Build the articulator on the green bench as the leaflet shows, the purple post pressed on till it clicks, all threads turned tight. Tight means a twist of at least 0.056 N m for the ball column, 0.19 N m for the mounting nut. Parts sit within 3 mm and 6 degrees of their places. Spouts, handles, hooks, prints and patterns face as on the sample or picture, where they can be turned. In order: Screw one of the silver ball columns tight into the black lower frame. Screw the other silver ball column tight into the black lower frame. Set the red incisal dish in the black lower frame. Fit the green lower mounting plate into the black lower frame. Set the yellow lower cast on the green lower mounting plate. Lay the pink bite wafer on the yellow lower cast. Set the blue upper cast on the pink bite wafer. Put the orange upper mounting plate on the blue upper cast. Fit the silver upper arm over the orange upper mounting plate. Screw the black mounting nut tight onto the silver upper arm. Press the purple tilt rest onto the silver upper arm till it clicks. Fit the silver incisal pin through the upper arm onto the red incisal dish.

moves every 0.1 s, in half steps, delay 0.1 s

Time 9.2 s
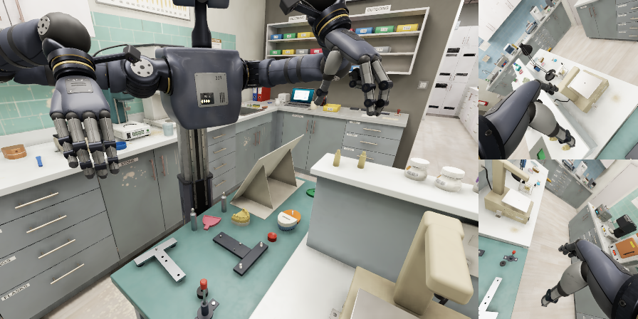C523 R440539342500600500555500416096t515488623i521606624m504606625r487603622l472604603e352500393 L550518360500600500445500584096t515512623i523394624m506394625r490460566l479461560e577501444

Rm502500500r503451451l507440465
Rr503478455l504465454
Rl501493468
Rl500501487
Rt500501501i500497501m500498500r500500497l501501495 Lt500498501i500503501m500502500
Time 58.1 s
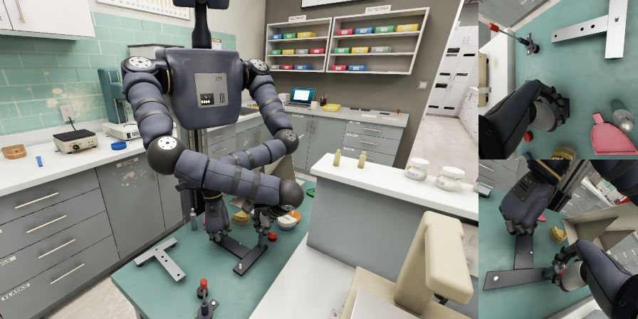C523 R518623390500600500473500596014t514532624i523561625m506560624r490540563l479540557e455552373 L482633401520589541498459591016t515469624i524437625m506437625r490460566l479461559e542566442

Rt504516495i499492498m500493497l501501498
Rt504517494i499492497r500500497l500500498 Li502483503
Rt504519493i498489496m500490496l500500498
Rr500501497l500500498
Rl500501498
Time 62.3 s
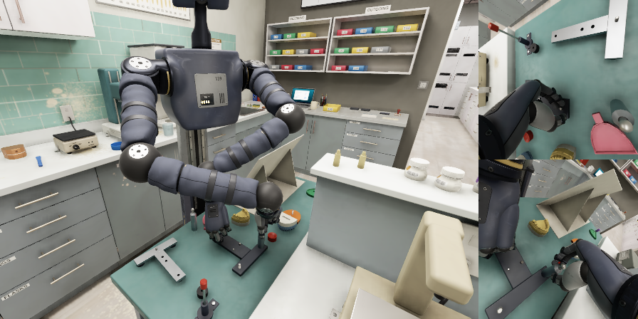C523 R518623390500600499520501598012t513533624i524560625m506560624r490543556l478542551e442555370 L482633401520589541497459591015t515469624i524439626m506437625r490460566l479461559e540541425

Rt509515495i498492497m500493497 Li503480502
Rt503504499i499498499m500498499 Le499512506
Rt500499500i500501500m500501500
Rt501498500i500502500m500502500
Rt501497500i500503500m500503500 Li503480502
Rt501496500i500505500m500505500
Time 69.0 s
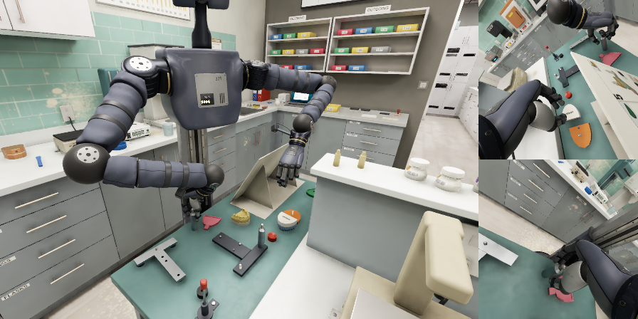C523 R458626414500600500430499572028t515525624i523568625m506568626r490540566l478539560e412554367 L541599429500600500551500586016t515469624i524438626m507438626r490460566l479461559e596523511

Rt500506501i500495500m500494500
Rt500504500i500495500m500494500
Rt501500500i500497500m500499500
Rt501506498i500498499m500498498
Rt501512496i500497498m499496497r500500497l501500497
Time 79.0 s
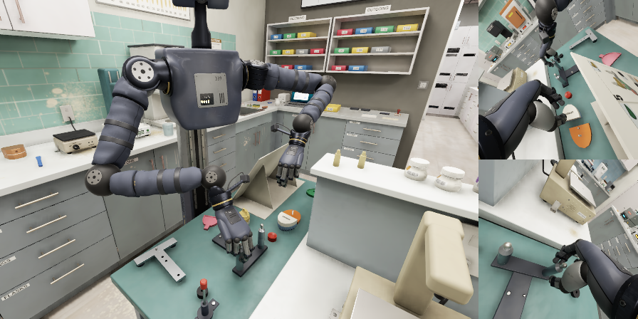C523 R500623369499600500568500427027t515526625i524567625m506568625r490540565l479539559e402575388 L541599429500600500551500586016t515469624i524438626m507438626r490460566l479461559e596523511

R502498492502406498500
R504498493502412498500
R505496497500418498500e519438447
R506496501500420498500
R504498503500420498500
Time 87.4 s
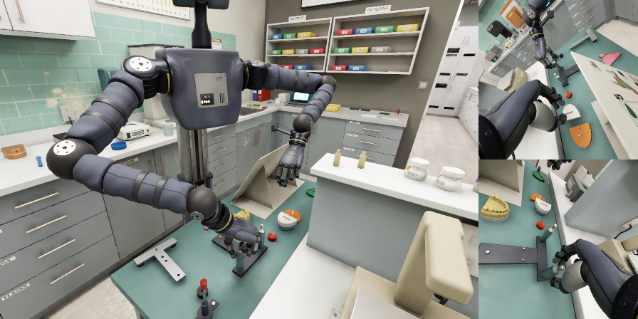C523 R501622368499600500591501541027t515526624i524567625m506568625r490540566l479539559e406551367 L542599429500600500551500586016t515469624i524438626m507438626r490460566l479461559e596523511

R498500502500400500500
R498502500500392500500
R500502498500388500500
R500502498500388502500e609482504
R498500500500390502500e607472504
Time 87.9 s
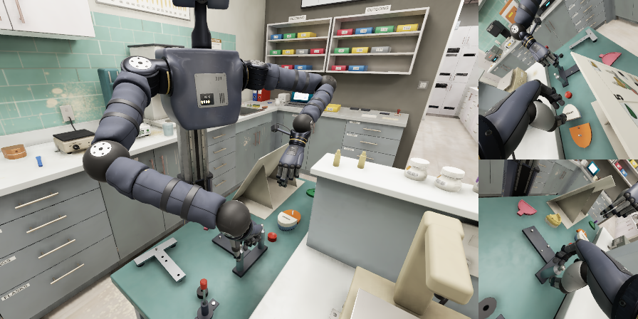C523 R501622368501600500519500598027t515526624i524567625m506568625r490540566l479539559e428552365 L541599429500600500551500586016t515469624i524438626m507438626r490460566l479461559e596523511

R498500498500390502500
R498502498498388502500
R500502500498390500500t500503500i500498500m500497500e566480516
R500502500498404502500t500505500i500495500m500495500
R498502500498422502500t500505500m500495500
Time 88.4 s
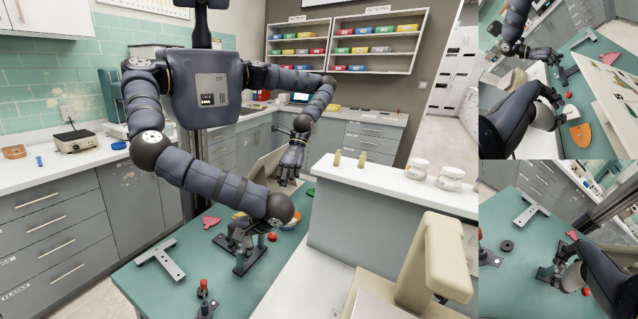C523 R501622368501600501426500568026t515526624i524567625m506567625r490540566l479539559e451546368 L542599429500600500551500586016t515469624i524438626m507438626r490460566l479461559e596523511

R498502500500452500500t500505500i500495500m500495500
R500502500500484500500t500505500i500495500m500496500
R500502500498520500500t500504499i499498499m500499499
R500502500500550500500t501509497i499496498m500497498r500500497l500500498
R500500498500578500500t502514495i498494497m500495497e475510493
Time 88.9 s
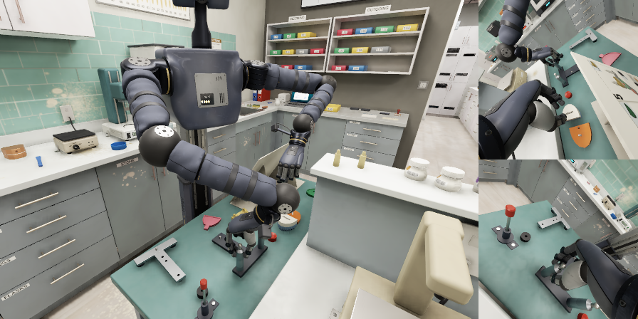C523 R500623368500600500409500541016t515531625i524562626m506561626r490540566l479539559e454544369 L541599429500600500551500586016t515469624i524438626m507438626r490460566l479461559e596523511

R500498498500598500500r500500497l501500497
R498498500500608500500i499492498m500494498r500500497
R498498500500610500500i499491498l501501498e418516483
R498496500500610500500t501513496r500500497l500500498
R498496502500610498500l500500498e393512486
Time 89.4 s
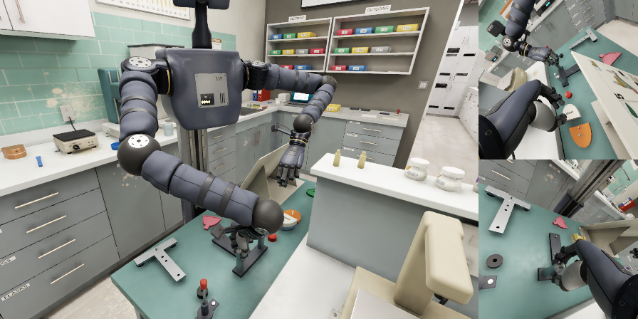C523 R501623368499600500474500597014t515532624i524562625m506560625r490540561l479540555e441548366 L542599429500600500551500586016t515469624i524438626m507438626r490460566l479461559e596523512

R498496502500610498500r500501497l500500498
R497496504500610498500
R499496506500604498500r500501498l500501498e399498504
R501494506498598500500
R503496507498590500500
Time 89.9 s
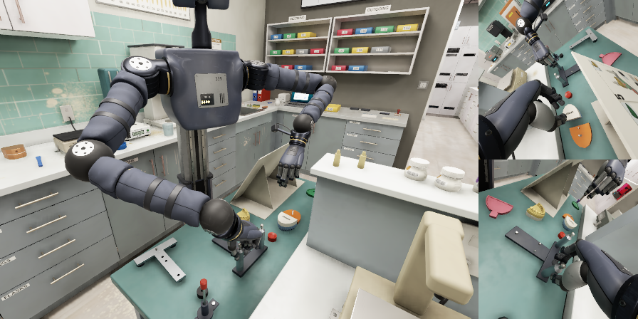C523 R500623368499600500568500573014t514532624i524562625m506560625r490541558l478540553e414551365 L542599429500600500551500586016t515469624i524438626m507438626r490460566l479461559e596523512

R505496507500584498500r500501499l500501499e446504513
R505496507500578498500e455532529
R504496503498580498500e462558547
R501498496498584500500t503514496r499502499
R499496494498590500500
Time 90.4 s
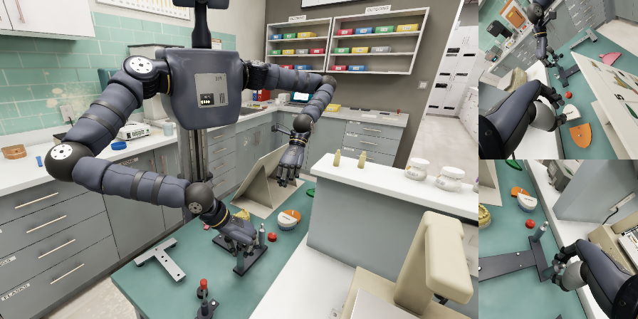C523 R501622368499600501600501502014t514532624i524561625m506560625r490542556l478542551e400556371 L542600429500600500551500586016t515469624i524438626m507438626r490460566l479461559e596523511

R499496496496598499500
R498498502498608500500
R499498506498612500500
R498500508498612500500
R500500508498610502500
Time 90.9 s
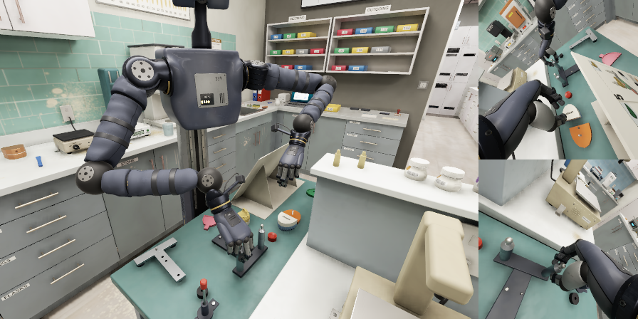C523 R500623368500600501561500421014t515532624i524562625m506560625r489543556l478542551e403575388 L541599429500600500551500586016t515469624i524438626m507438626r490460566l479461559e596523512

R502500509500606502500
R505500507500590502500e594530550
R505500505500568502500
R504500503500536502500
R504500501502512502500
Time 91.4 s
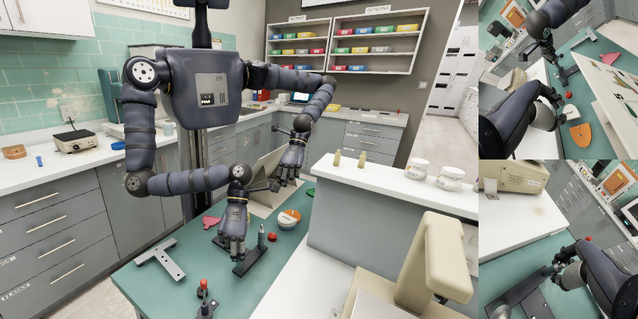C523 R500623368501600500478500402014t515533624i524562626m506561625r489543556l478542551e425586403 L542599429500600500551500586016t515469624i524438626m507438626r490460566l479461559e596523511

hold
hold
hold
Rt501509497i499494498m500496498
Rt500503500i500498500m500499500
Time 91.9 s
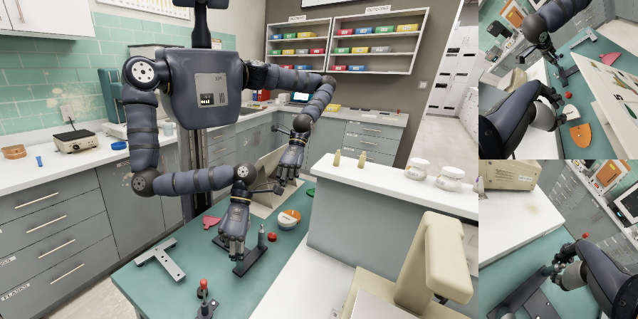C523 R500623368500600500473500404014t515533624i524562626m506561625r489543556l478542551e428586404 L541599429500600500551500586016t515469624i524438626m507438626r490460566l479461559e596523511

Rt500499500i500501500m500501500
Rt500498500i500502500m500502500
Rt501497500i500504500m500503500
Rt501496500i500504500m500504500
Rt500496500i499504500m500505500r500499502l500500503
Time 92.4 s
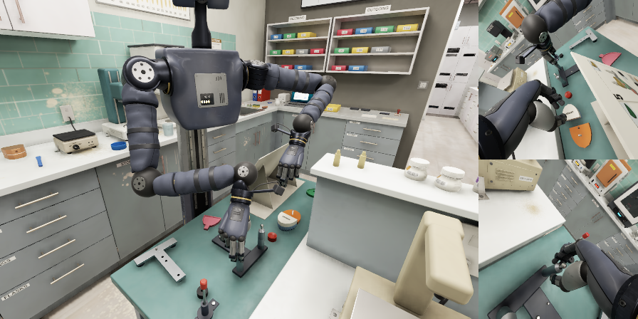C523 R500623369500600500473500404020t515529624i525566626m506564625r489543556l478542551e428586404 L542599429500600500551500586016t515469624i524438626m507438626r490460566l479461559e596523511

Rt500497500i499502500m500504500r500498506l501498505
Rm500502500r500499504l501497505
Rr500498506l501498504
Rm500499500r500499505l501499504
Rr500499503l500500502
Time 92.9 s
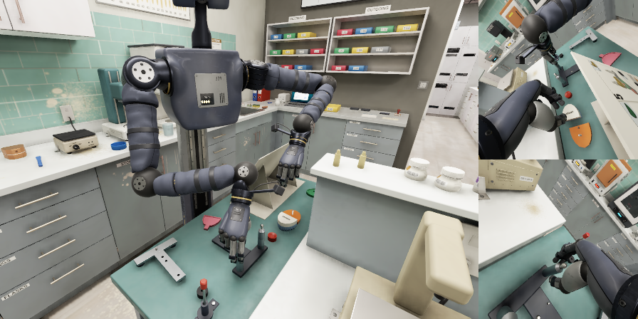C523 R500623369500600500473500404027t515526624i524568626m506568625r490540563l478539557e428586404 L542599429500600500551500586016t515469624i524438626m507438626r490460566l479461559e596523512

R498500500498494500500r500500502l500500502
R498500500498470498500
R498500500500444498500
R498498500500418500500e420474451
R498498502500400500500
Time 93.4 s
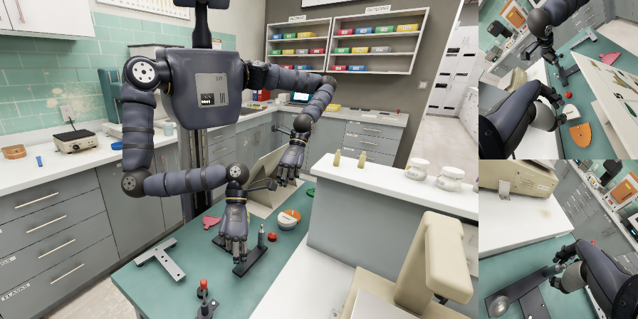C523 R500623369500600500502500400027t515526624i524568626m506567625r490540566l478539560e421585401 L542599430500600500551500586016t515469624i524438626m507438626r490460566l479461559e596523511

R496498499502394500500
R498498498502392500500e418432432
R501496494500392498500
R502496492500394498500
R502496492502404498500
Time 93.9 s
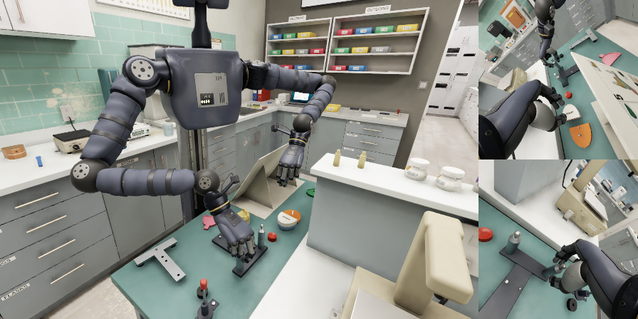C523 R500623368499600500585501447027t515526624i524568626m506567625r490540566l478539560e400570384 L541599429500600500551500586016t515469624i524438626m507438626r490460566l479461559e596523511

R504496493502414498500
R505496495502420498500e520438445
R506498501500422498500
R505498503500420498500
R505498507502416500500
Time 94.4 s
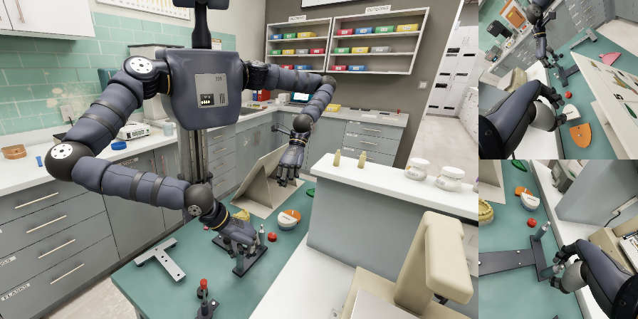C523 R501622368500600500597501523027t515526624i524568626m506567625r490540566l478539560e401554369 L542599429500600500551500586016t515469624i524438626m507438626r490460566l479461559e596523512

R501498506500410500500
R499500504500404498500
R498500500500398500500
R498500498500392500500
R500500500500390500500e609484498
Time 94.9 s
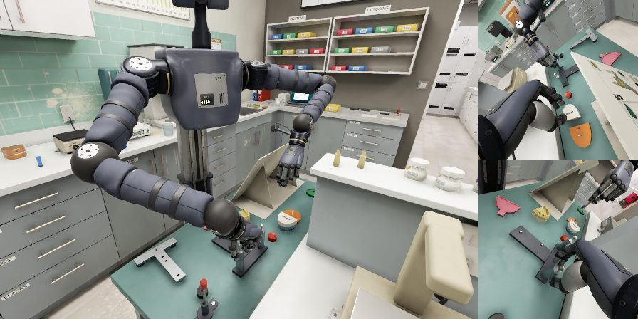C523 R500622368500600500545500590027t515526624i524568626m506567625r490540566l478539560e418553366 L541599429500600500551500586016t515469624i524438626m507438626r490460566l479461559e596523512

R500500500500392502500
R500500498500392502500e605474507
R498502498498390502500
R498500498498390502500
R498502500498400502500t500505500i500494500m500495500e562480515
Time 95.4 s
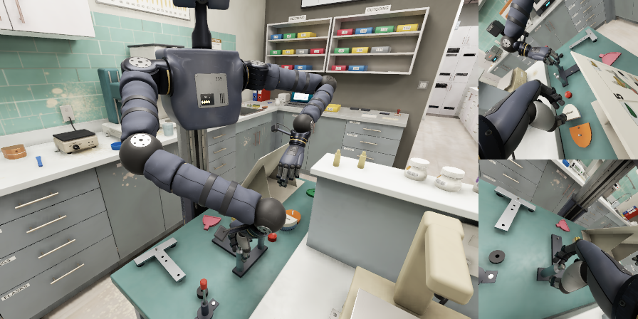C523 R501623368501600500448500585027t515526624i524568626m506567625r490540566l478539560e445548367 L542600429500600500551500586016t515469624i524438626m507438626r490460566l479461559e596523512

R500502500498416502500
R500502500498442502500t500505500i500493500m500495500
R500502500500472502500t500504500i500495500m500495500
R500500498500504500500t500501499i500497499m500499499
R500502498500538500500t500506498i499496498m500498499r500500499l501500499
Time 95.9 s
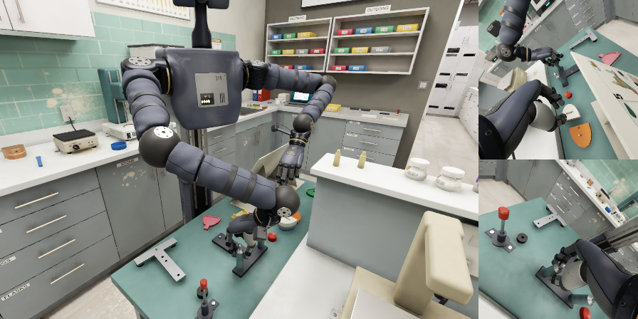C523 R500623368499600500411499546016t515531625i524562626m506561626r490540566l478539560e454545369 L542599430500600500551500586016t515469624i524438626m507438626r490460566l479461559e596523511

R500502498500566500500t501510497i499494498m500496498r500500497l501500497
R500500498500588500500
R498498498498602500500r500500497l501501497e435512480
R498498500500608500500i498493498r500500497l501501497
R498498500500608498500t502510497m499495498
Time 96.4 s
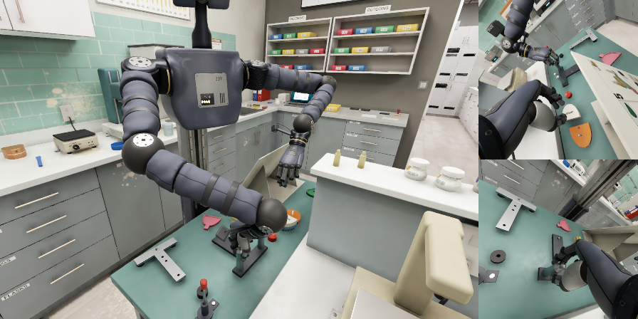C523 R501623368499600499465500594015t515532624i524562626m507561625r490540562l479539556e446548367 L542600429500600500551500586016t515469624i524438626m507438626r490460566l479461559e596523511

R498496500500608498500t502512496i498492497r500500497l500500498e397512487
R498496502500608500500t502513496m500495498l500500498
R500496502500608500500r500501497l500500498
R501496504500604498500l500501498e401500504
R501496506498594498500r500501498
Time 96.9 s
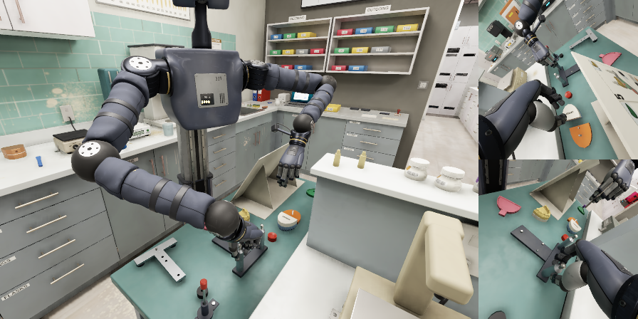C523 R500623368499600500561501579014t515532624i524562626m506561625r490541558l479540553e419552365 L542599429500600500551500586016t515469624i524438626m507438626r490460566l479461559e596523512

R503496507498588500500
R503496505500584500500e444504513
R505496505500582498500r500502499l500501499e451534531
R504496501500582498500e459558549
R501498496500584500500
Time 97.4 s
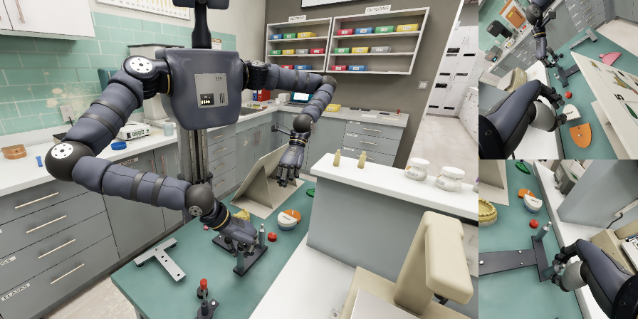C523 R501622368499600501599501511014t515532624i524562625m506561625r490542556l478541551e402553369 L542600429500600500551500586016t515469624i524438626m507438626r490460566l479461559e596523511

R497498493498588500500
R497498493498596500500
R496498499498604500500
R497500504498608500500
R499500506498608500500
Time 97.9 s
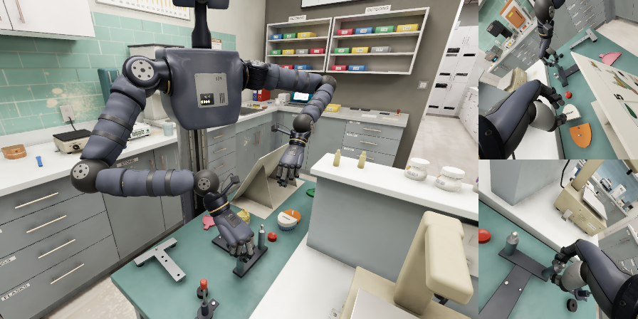C523 R500623367500600501572500430014t515532624i524562625m506561625r490543556l478542551e400571384 L542599429500600500551500586016t515469624i524438626m507438626r490460566l479461559e596523512

R500500508500608502500
R500502508500608502500e599550563
R503502507500594502500e594532550
R503502505502574502500
R503500505502544502500
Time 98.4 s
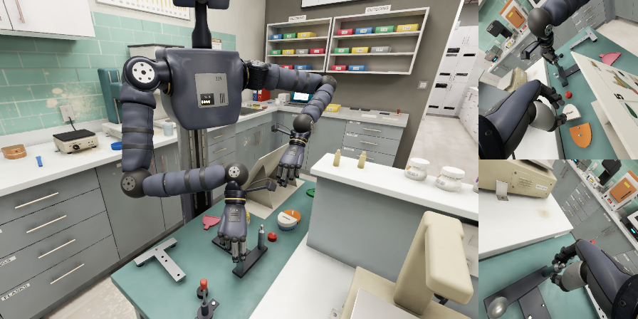C523 R500623368501600500486500401014t515532624i524562626m506561625r490543556l478542551e421586401 L542599429500600500551500586016t515469624i524438626m507438626r490460566l479461559e596523511

R504500503500518502500
hold
Rt501510497i499492498
Rt501508498i499493498m500496498
hold
hold
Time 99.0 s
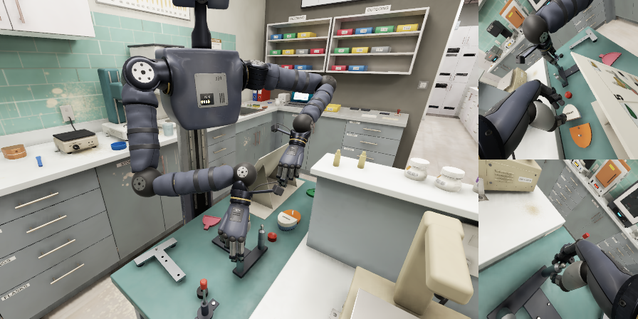C523 R500623368500600499473499404014t515532624i524562626m507561625r490543556l478542551e428587405 L541599429500600500551500586016t515469624i524438626m507438626r490460566l479461559e596523511

Rt500505499i499496499m500497499
Rt500501500i500499500m500499500
Rt500499500i500501500m500501500
Rt500498500i500502500m500503500
Rt500496500i500503500m500504500
R500500500i500504500m500504500
hold
Rr500499502l500499501
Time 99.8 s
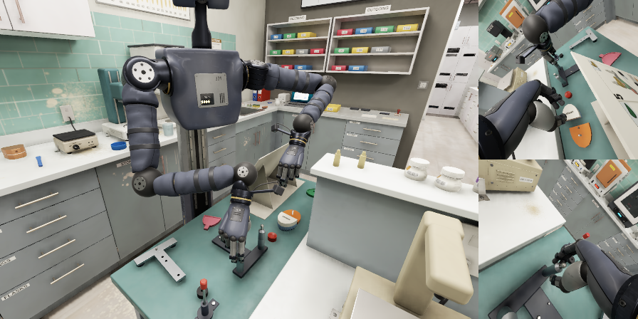C523 R501623368500600500473500404023t515528624i524566626m507566625r490543556l478542551e428587404 L542599429500600500551500586016t515469624i524438626m507438626r490460566l479461559e596523512

Rt500499500r500498506l501498505
Ri500500499r500499505l500499504
Rt500499500r500499503l500499503 L499494496498504498500
Rr500500502l500500502 L497480485497514495500
R500500500500490500500m500501500 L490462469493530493500
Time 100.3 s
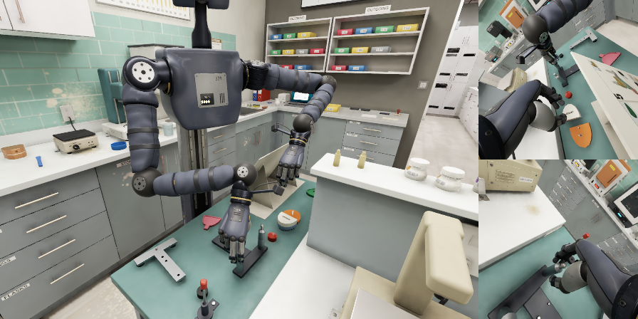C523 R500623368500600500473500404026t515527624i524568625m507567625r490541561l478540555e428587404 L542599429501600500552500585016t515469624i524438626m507438626r490460566l479461559e596523511

R500500498502464500500r500500502l501500502 L482442451490548488500
R500500498502436500500r500500502e436484462 L473432441487560485500
R498500500500410500500l500500502 L468436438482566486500
R496498499500394498500r500500502l500500502 L465450442480568488500
R496496499500388498500e404440431 L463472451479568492500e496492432
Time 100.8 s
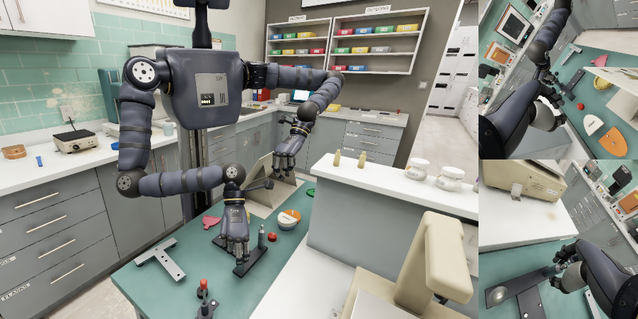C523 R501623368499600500516500401026t515527624i524568625m507568625r490541564l479540558e416584398 L537585416508599487584500554016t515469624i524438626m507438626r490460566l479461559e598517496

R498496498500386498500r500499501 L461500459479566494500
R501496496502386500500r500499501 L457532469480562496500
R504496493502392498500 L452554476482552498500
R506496491503404496500 L450562484487536501500
R506496493500414498500e513430439 L449564489492524500500e481540453
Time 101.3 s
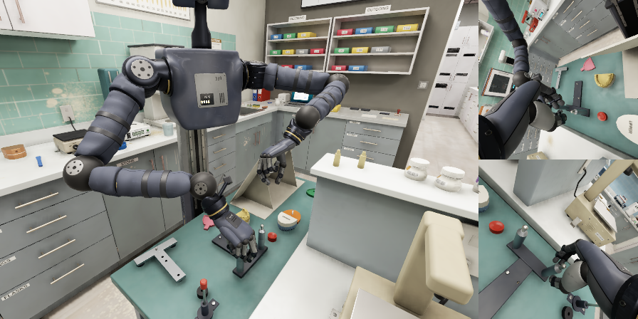C523 R500623367499600500593501464026t515527624i524568625m507568625r490540566l479540559e398565379 L525587405500594466600500499016t515469624i524438626m507438626r490460566l479461559e595522479

R504494499500418498500e527440448 L449562491494516501500e479536455
R504496503500420498500 L450560494494512501500e478538461
R505498507502420500500 L452560494496512501500e475542464
R505498507502412500500 L448564493496512501500e469544461
R501498504500402498500 L442572494496510499500e464546458
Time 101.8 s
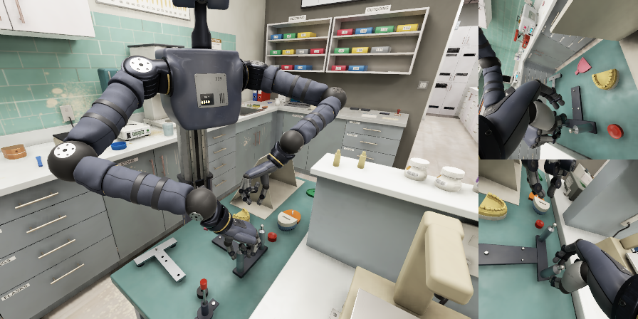C523 R501622367499600500592501539026t515527624i524568625m507568625r490540566l479540559e405553367 L511604402493592462598500483016t515469624i524438626m507438626r490460566l479461559e589533467

R500500502500396498500 L438576493496508499500e458552459
R498502500500392500500 L438576493498508502500e455554462
R498500498500388502500 L444570495498506502500e456550468
R498500498500386502500 L454556497498504502500e462540476
R500500500500386502500 L465542499498504500500
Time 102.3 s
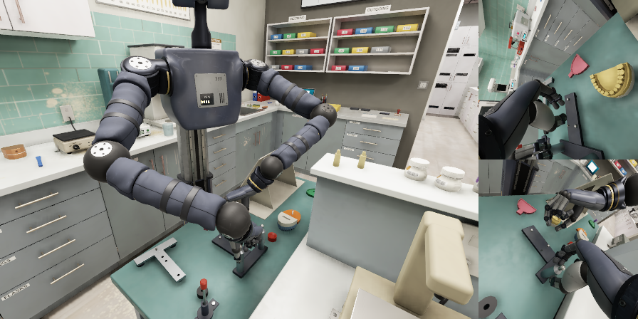C523 R501623368501600500520500598027t515526624i524568625m507568625r490540566l479540559e428551365 L494624400489591460597500475016t515469624i524438626m507438626r490460566l479461559e578547457

R500500500500388502500m500499500e599476514 L474534499
R500500500500400502500t500505500i500492500m500495500 L484528499
R500502500498416502500i500490500 L492526500
R500504500498446502500t500504500i499496500m500495500 L498522500
R500500498498476502500t500501500i499501500m500495500 L500516500
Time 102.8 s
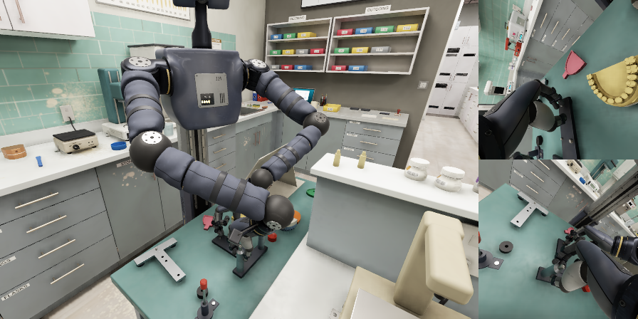C523 R501623368500600501432500573019t515529624i524562625m507564625r490540566l479540559e450547368 L488633400489591459596500473016t515469624i524438626m507438626r490460566l479461559e571553454

R500500498500508500500i499497500m500499500 L502514500i500499500
R500502498500534500500t501509497i499492498m499497498r500500498l500500499 Li500498500m499499500
R499502496500556500500t501515496i499490497m499495497r500500497l501500497 Li501497500
R501500496500574500500t501509498i499494498m500498499e456508487 Li501496501m500497501
R500500498500582500500t502510497i499493498m500498499r500500497l501500498 Li501496502
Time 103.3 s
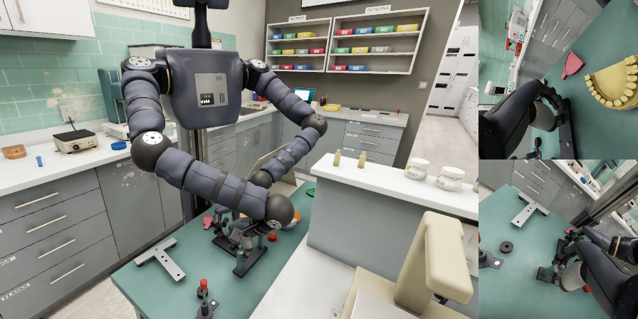C523 R501623368500600500442500582014t514531624i524561626m506560624r490540564l479540558e449548368 L488635400488591459596501473014t515469624i523440624m506439625r490460566l479461559e571554454

R498500498500584500500t503512496i498492497m500497498r500500497l500500498 Li501496502
R498500498500584498500t503513496i498491497m500496498l500500498e421512486 Li501495502m500497501
R498498500500584498500t503515495i498491497m500495498r500500497l500500498 Li502495502
R498498500500584500500t503517494i498489496l500501498 Li502494502m500497501
R500498500502584500500t503519494m500494498r500501497l500501498 L504512499
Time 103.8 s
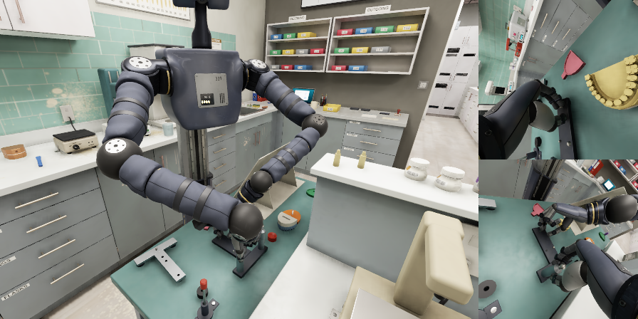C523 R501623367500600499516501599014t514532624i524561625m506560624r491540560l479540554e430551365 L488634400488591459596501473015t515469624i523440625m506438625r490460566l479461559e571554454

R500498502500576498500i498488496l500501498e426502501 Li502493502
R500500502500562498500r499501498l500501498
R500500502500540498500r499501499 Li502493502
Rt506519493i498489496 Li502492502
R500502500
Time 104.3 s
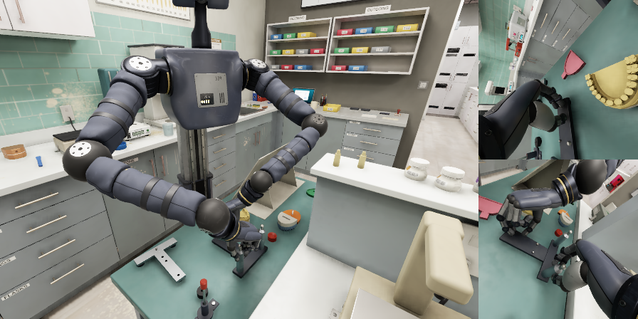C523 R500623367500600500571500571013t512532624i524560625m506560624r490541557l478541551e413552366 L488634400488591459596501473015t515469624i524440625m506437625r490460566l479461559e571554454

R500502500500500500500t508519494m499493497r500502499 Lm501500501
hold
Li501492502
Lm500501500
L504514501500500498500i501491502
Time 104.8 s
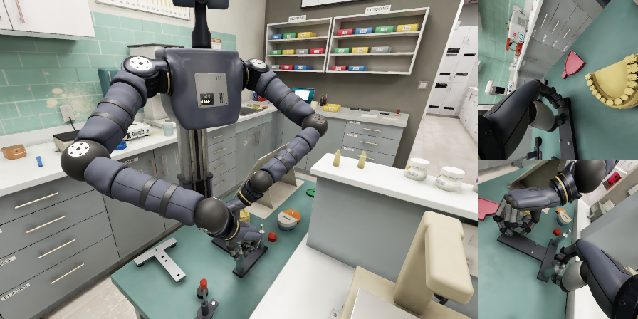C523 R500623368500600500572500570013t512532624i524560625m505559624r490543556l478542551e413552366 L488634400488590459596501473016t515469624i524439625m507436626r490460566l479461559e571554454

hold
Lm500501500
R500500500500514500500
R500500500500534500500
R500500502500546500500t508519493m500495498 Li502492502
R500500502500550500500
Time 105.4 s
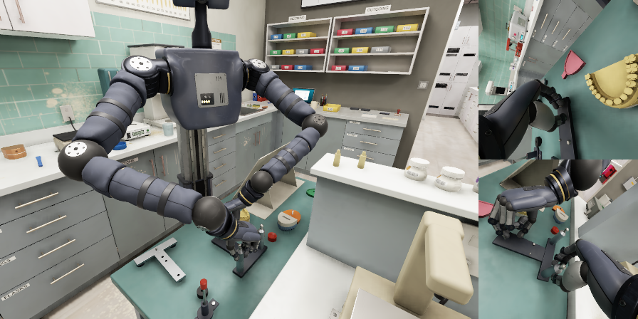C523 R501623368500600500579500561013t512532624i524560625m505559624r490543556l478542551e410552366 L488634400488590459596501473016t515469624i523437625m506438625r490460566l479461559e571554454

R500500500500540500500
Rt511519493
Li503493502
Rt513519494m500493497
hold
R500500500500502500500
